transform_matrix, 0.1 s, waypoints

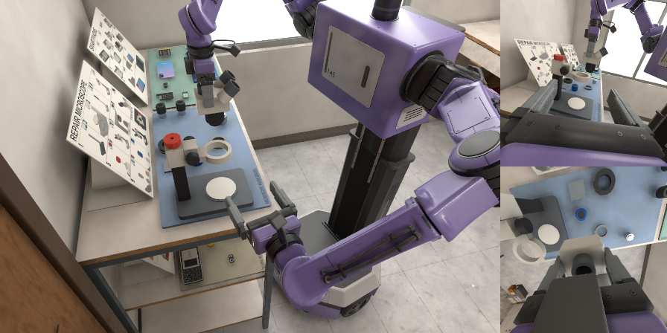R 458 -196 1099, -1 -1 -100, -25 -97 1, 72. L 513 171 1067, -7 -100 0, -100 7 0, 94. Base. Camera 739 575 1607, -34 -63 -70, -88 48 0
right matrix: 0.969 -0.249 -0.008 0.458 -0.249 -0.969 -0.006 -0.196 -0.006 0.008 -1.000 1.099; gripper: 0.072
left matrix: 0.004 -0.998 -0.067 0.513 -0.002 0.067 -0.998 0.171 1.000 0.004 -0.002 1.067; gripper: 0.094
base: 0.000 0.000 0.000

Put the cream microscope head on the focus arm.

right matrix: 0.969 -0.246 0.004 0.484 -0.246 -0.969 -0.002 -0.131 0.004 0.001 -1.000 1.144; gripper: 0.062
left matrix: 0.004 -0.998 -0.067 0.512 -0.002 0.067 -0.998 0.172 1.000 0.004 -0.002 1.068
base: 0.000 0.000 -0.001
